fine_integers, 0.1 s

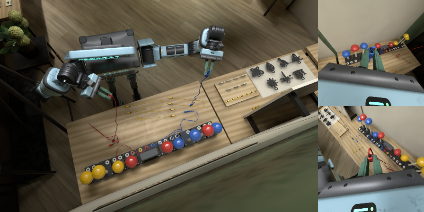R 450 -40 1388, 31 61 -73, 89 -45 0, 13. L 438 497 1392, 78 -34 -53, -40 -92 -1, 13. Base. Camera 848 85 2208, -33 13 -94, 24 97 5
44952,-3983,138804,-22227,-13626,-8888,1279,43826,49653,139232,25362,-5311,14065,1281,0,0,0

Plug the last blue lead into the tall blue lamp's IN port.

44937,-3981,138005,-22225,-13635,-8879,0,43828,49649,139243,25359,-5311,14072,0,-5,-13,0
